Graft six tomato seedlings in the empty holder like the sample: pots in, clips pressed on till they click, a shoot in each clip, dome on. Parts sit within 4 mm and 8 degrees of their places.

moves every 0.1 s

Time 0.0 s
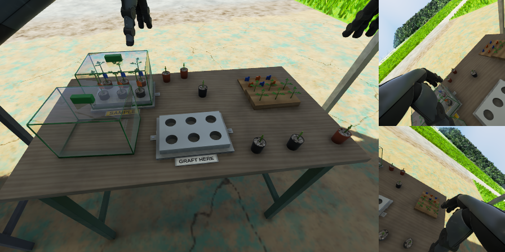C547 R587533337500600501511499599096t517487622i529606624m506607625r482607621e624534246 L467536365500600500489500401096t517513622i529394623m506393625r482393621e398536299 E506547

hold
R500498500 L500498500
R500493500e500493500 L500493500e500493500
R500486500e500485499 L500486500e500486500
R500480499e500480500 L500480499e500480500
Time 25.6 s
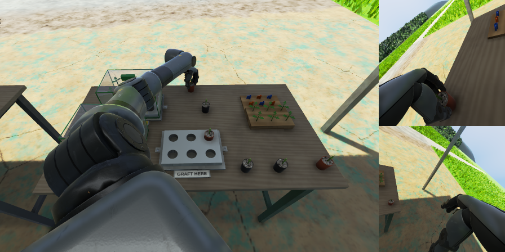C550 R637531242501600500578499562096t517487622i529606623m506607625r482607621e598532153 L502644447500600500440500420034t517479623i526429625m506429624r487460565e461580345 E552550

L500490500i500503499r500500497
L498484493500501500500t500494499r500500497
L495482480500503500500i500504500m500505499r500500497
L492484469500507500500t500493499r500500497
L491489461499513500500t500492499r500500497e452491484
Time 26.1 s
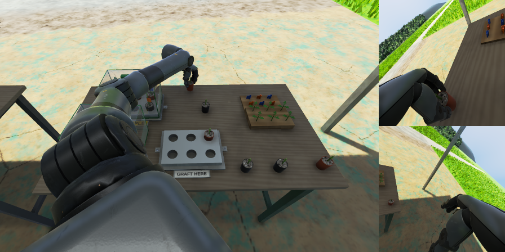C550 R637531242501600500578499562096t517487622i529606623m506607625r482607621e598532153 L500637440499600501436500423033t517479623i526429625m506429625r487460561e446579341 E552550

L491493456499516499500t500490498i500505499m500505498e454487483
L490494453499516499500r500499498
L489495451499515500500t501489498i500506499m500507498r500499498
L489495450500515500500
L489495449499515499500
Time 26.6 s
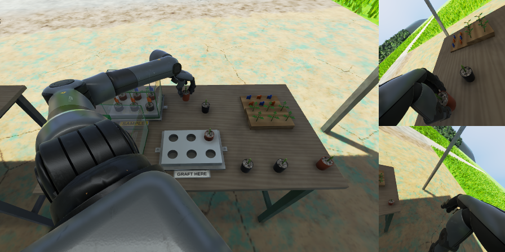C550 R637532242501600500578499562096t517487622i529606623m506607625r482607621e598532153 L495634415499600501417500444032t517479623i526430625m506430624r487459558e423571330 E552550

L489495450499515499500r500499499
L489496451499515500500
L489496450499514500500
L489496450499514500500
L489495451499515500500
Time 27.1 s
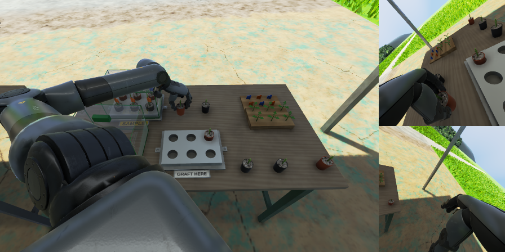C550 R637532242501600500578499562096t517487622i529606623m506607625r482607621e598532153 L490632390500600501406500465032t517479623i526430625m506430624r487458557e408568316 E552550

L489496451499516500500
L489497452499516500500
L490499457499515500500
L492501464499512499500e491507475
L494503472499509499500e495514477
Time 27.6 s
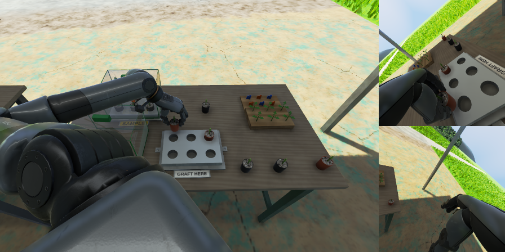C550 R637532242501600500578499562096t517487622i529606623m506607625r482607621e598532153 L484631364500600501400500495032t517479623i526430625m506430624r487458557e400568301 E552550

L495507481e497511483
L497507490
L499504496
hold
hold
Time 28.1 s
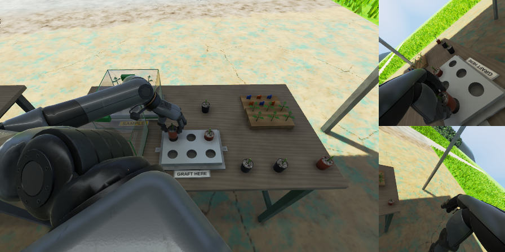C550 R637531242501600500578499562096t517487622i529606623m506607625r482607621e598532153 L483633358500600500400500499032t517479623i526430625m506430624r487458557e399571296 E552550

L500505499
L500510498
L500514499
L500515500
L500513500
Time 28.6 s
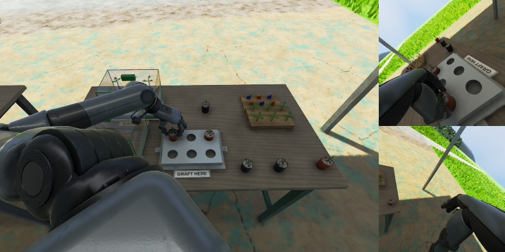C550 R637531243501600500578499562096t517487622i529606623m506607625r482607621e598532153 L483639358500600499400500498032t517479623i526430625m506430624r487458557e400573296 E552550

L500511500
L500506500
L500502500
hold
hold
Lt500492499i500504499m500504499r500499500
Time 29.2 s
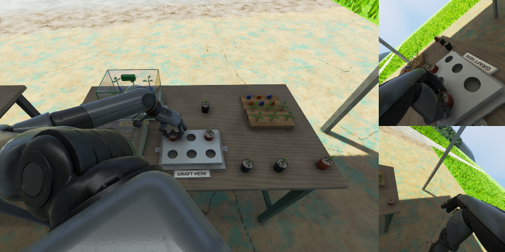C550 R637531242501600500578499562096t517487622i529606623m506607625r482607621e598532153 L483642358500600500400500498032t517479623i526430625m506430624r487458557e400574296 E552550

Lt500497500i500501500m500502500
Lt500501500i500499500m500499500r500501500
Lt500501500i500498500r500501500
Lt500501500i500498500m500498500
Lt500502500i500497500m500497500
Lt500505500i501493500m500493500r500500502
Lt500508500i501491500m500491500r500501505
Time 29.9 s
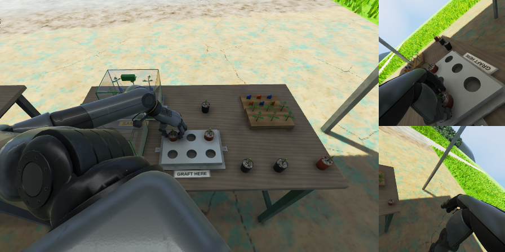C550 R637531242501600500578499562096t517487622i529606623m506607625r482607621e598532153 L483642358500600500400500498040t517483624i526426625m506426625r487458557e400574296 E552550

Lt500505500r500501507
Lr500501506
Li500499500r500500505
Lr500500503
Lr500500502
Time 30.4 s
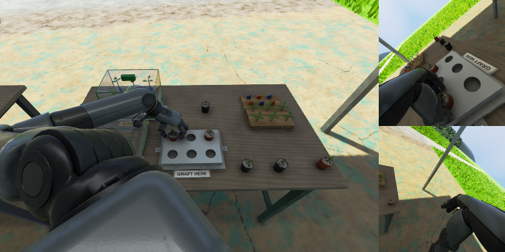C550 R637531242501600500578499562096t517487622i529606623m506607625r482607621e598532153 L483642358500600500400500498052t517488624i527419625m506419625r487459566e400574296 E552550

hold
L500498500
L500492500
L500484500
L500474499
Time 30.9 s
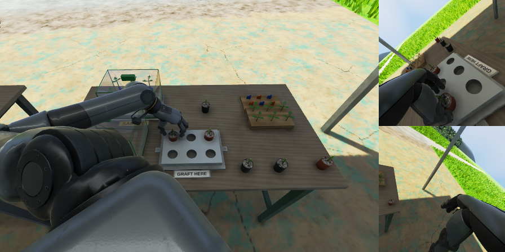C550 R637531242501600500578499562096t517487622i529606623m506607625r482607621e598532153 L483637358500600500400500498052t517488624i527419625m506419625r487460566e400573296 E552550

L500466500e498499495
L500463500e500506494
L500464500500501500500e500504497
L500472500
L500481500
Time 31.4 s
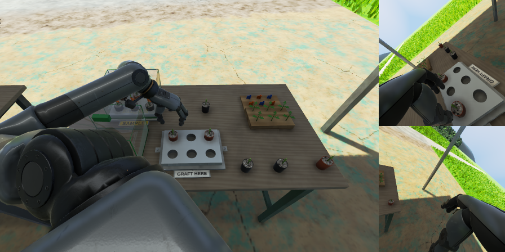C550 R637531242501600500578499562096t517487622i529606623m506607625r482607621e598532153 L483619358500600500400500499052t517488624i527419625m506419625r487460566e399573294 E552550

L500491500
L500497500
hold
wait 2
B500500493
B500500482
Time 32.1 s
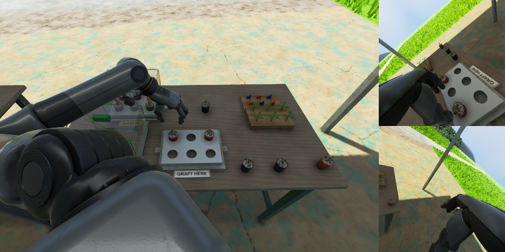C550 R637531242501600500578499562096t517487622i529606623m506607625r482607621e598532153 L483618358500600500400500499052t517488624i527419625m506419625r487460566e399572294 E552550

L501500500 B500500466
R501500498 B500500453
B500500443
B500500435
R500500499 L501500500 B500500429
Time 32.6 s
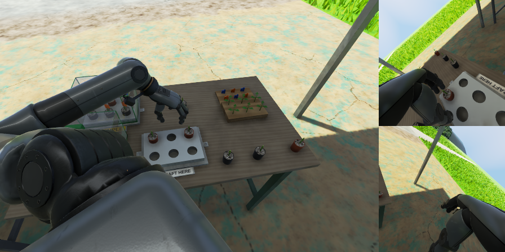C550 R637531242501600500578499562096t517487622i529606623m506607625r482607621e598532153 L483618358500600500400500499052t517488624i527419625m506419625r487460566e399573294 E552550

L501500500 B500500425
R499500499 B500500423
B500500424
B500500427
B500500433
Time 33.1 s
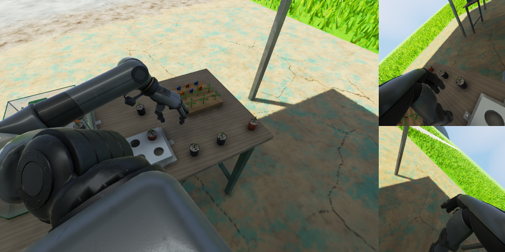C550 R637531242501600501578499562096t517487622i529606623m506607625r482607621e597532152 L483618358500600500400500499052t517488624i527419625m506419625r487460566e399572295 E552550

B500500441
L499500500 B500500451
R500499501 B500500463
L499500500 B500500476
R499500502 B501500489
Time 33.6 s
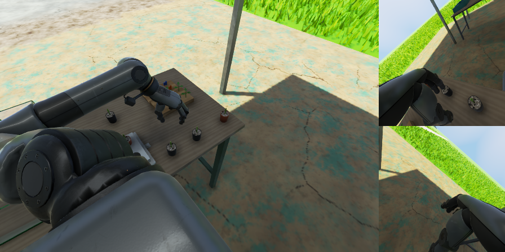C550 R637531242501600501578499562096t517487622i529606623m506607625r482607621e597532152 L483618358500600500400500499052t517488624i527419625m506419625r487460566e400572295 E552550

L498500501 B504500498
R500500502 B511500501
L500501501 B521500501
B532500500
B541500500
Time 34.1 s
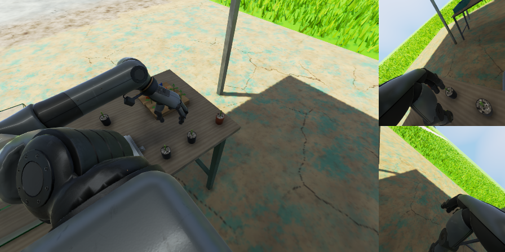C550 R637531243501600501578499562096t517487622i529606623m506607625r482607621e599533154 L483618358501600500400501499052t517488624i527419625m506419625r487460566e400573295 E552550

B548500499
B555500499
B560500499
B565500500
B567500500
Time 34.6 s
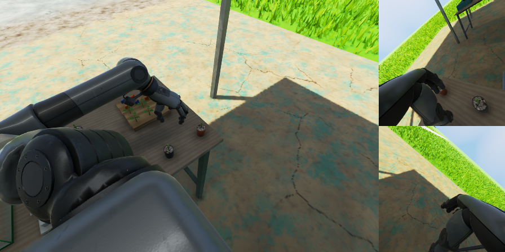C550 R637531243501600501578499562096t517487622i529606623m506607625r482607621e599532153 L483618358500600500400500499052t517488624i527419625m506419625r487460566e400573295 E552550

B569500500
B569500499
B568500499
B564500500
B559500500
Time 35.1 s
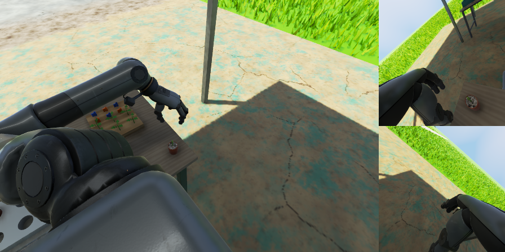C551 R637531243501600500578499562096t517487622i529606623m506607625r482607621e598532153 L482618358500600500400500499052t517488624i527419625m506419625r487460566e399573294 E552550

B554500500
B547500500
B539500500
B531500500
B522500500
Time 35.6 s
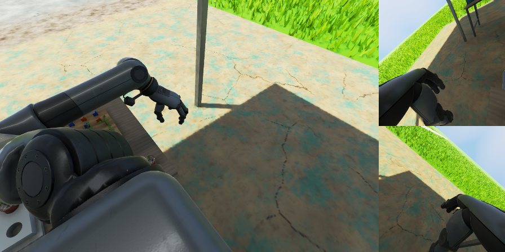C551 R637532243500600500578500562096t517487622i529606623m506607625r482607621e597532152 L482618358500600500400500499052t517488624i527419625m506419625r487460566e398572294 E552550

B511500500
B503500502
B499500508
B499500517
B500500528
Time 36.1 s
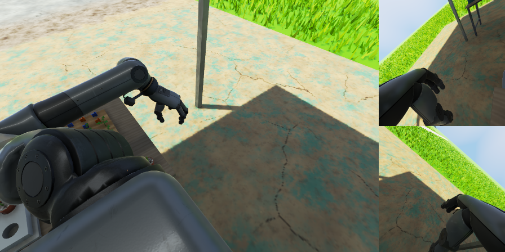C550 R637531243501600501578499562096t517487622i529606623m506607625r482607621e598532153 L483618358500600500400500499052t517488624i527419625m506419625r487460566e399573295 E552550

R501501503 L500501501 B500500537
B500500544
B500500551
R498499500 L498499499500499500500 B500500557
B500500563
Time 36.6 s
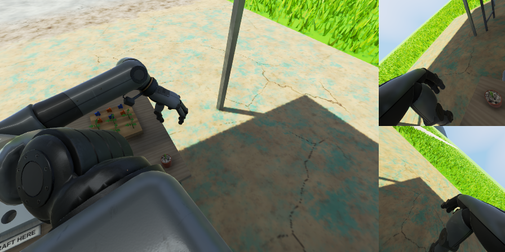C550 R637531243501600501578499562096t517487622i529606623m506607625r482607621e598533153 L482618358500600500400500499052t517488624i527419625m506419625r487460566e399573294 E552550

B500500569
L500501501 B500500574
B500500578
L499500500 B500500581
R499499500 B500500583
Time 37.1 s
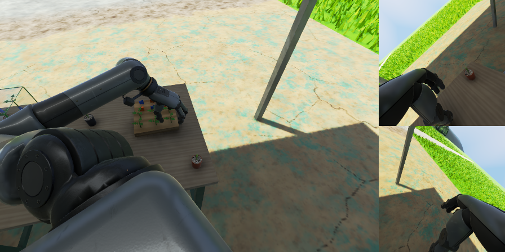C550 R637531243501600500578499562096t517487622i529606623m506607625r482607621e598533153 L482618358500600500400500498052t517488624i527419625m506419625r487460566e399573294 E552550

B500500584
B500500584
B500500583
B500500581
B500500577
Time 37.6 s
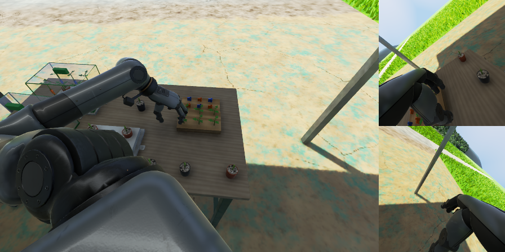C550 R637531243501600500578499562096t517487622i529606623m506607625r482607621e600533157 L482618358500600500400500498052t517488624i527419625m506419625r487460566e397573291 E552550

B500500573
B500500569
B500500563
B500500556
R500500499 B500500549
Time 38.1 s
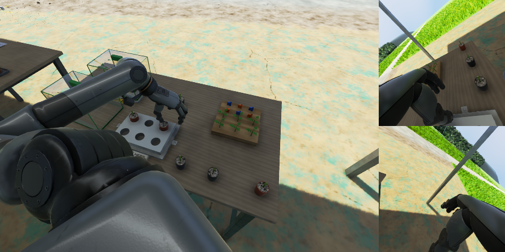C550 R637531243501600500578499562096t517487622i529606623m506607625r482607621e599533153 L482618358500600500400500498052t517488624i527419625m506419625r487460566e399573294 E552550

B500500542
L501500500 B500500533
R500500499 B500500524
L501499500 B500500516
R501500498 L502499499
